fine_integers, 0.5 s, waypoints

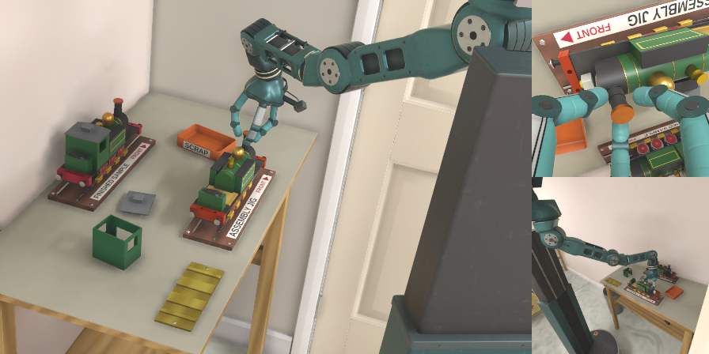R 550 283 139, -11 26 -96, -38 88 28, 29, tips 0 -23 152, 20 12 152, -20 11 152. Base. Camera -1016 559 1013, 83 -18 -52, -13 -98 12
55017,28314,13930,6198,-29895,-4306,2927,0,-2305,15228,2010,1161,15218,-1951,1127,15208,0,0,0

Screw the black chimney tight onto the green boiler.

55004,28381,13932,20442,-21091,-2995,2983,0,-2327,15183,1970,1128,15256,-1995,1079,15207,1,0,-1
